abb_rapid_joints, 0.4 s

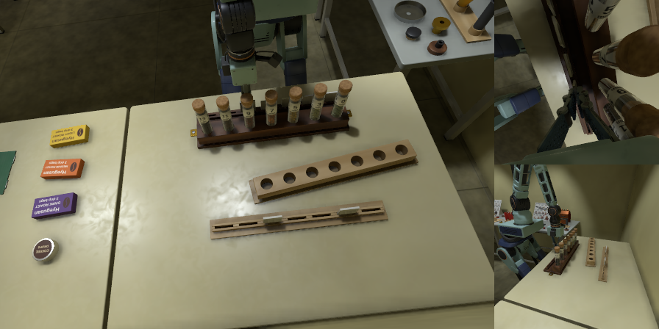R joints 26 27 13 138 -20 17 -84, 339 -77 69, 0 0 -100, 100 -1 0, 4. Torso joints 343. Base. Camera 868 -79 728, -44 -3 -90, 10 99 -8
MoveAbsJ [26.2,26.9,13.2,137.8,-20.3,17.1,-84.5], vmax, fine, tool0;
g_MoveTo 3.8;
Set_torso [343.5];
Set_base [0.0,0.0,0.0];

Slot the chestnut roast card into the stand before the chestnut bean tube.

MoveAbsJ [25.7,27.2,12.7,137.9,-20.7,16.5,-84.2], vmax, fine, tool0;
g_MoveTo 0.0;
Set_base [0.0,0.1,0.0];
